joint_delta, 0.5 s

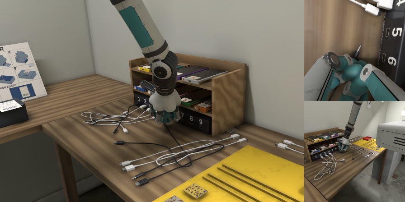R joints 4 64 88 -127 -28 166, 666 55 25, 19 36 -91, 80 -59 -7, 0, tips 0 -3 140, -21 7 90, 6 8 146, 11 3 117, 10 -8 114. Torso joints 808. Base. Camera 159 -779 459, 45 82 -34, 86 -50 -7

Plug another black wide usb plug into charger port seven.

R501486538609530456501t500500502i501499504m498498499r498486486l506513485
